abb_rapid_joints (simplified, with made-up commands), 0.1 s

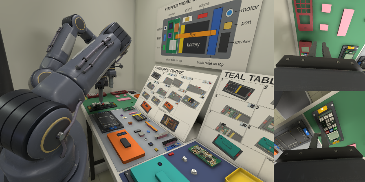R joints -42 71 36 68 -45 75 -73, 322 264 74, -1 -1 -100, 37 93 -1, 12. L joints 15 29 -21 82 -8 60 -29, 458 471 91, 0 0 -100, 0 -100 0, 18. Torso joints 459. Base. Camera 114 -512 348, 48 83 -28, 87 -50 3
T_ROB_R: MoveAbsJ [-42.4,71.4,36.1,67.5,-45.3,74.5,-73.1], v10, fine, tool0;
T_ROB_R: g_MoveTo 11.6;
T_ROB_L: MoveAbsJ [14.6,28.7,-20.5,82.3,-8.2,59.7,-28.6], v10, fine, tool0;
T_ROB_L: g_MoveTo 17.6;
Set_torso [458.6];
Set_base [0.0,0.0,0.0];

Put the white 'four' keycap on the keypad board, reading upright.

T_ROB_R: MoveAbsJ [-47.6,79.4,38.4,54.2,-47.8,78.8,-91.6], v600, fine, tool0;
T_ROB_R: g_MoveTo 8.9;
T_ROB_L: MoveAbsJ [14.6,28.7,-20.5,82.3,-8.2,59.8,-28.6], v10, fine, tool0;
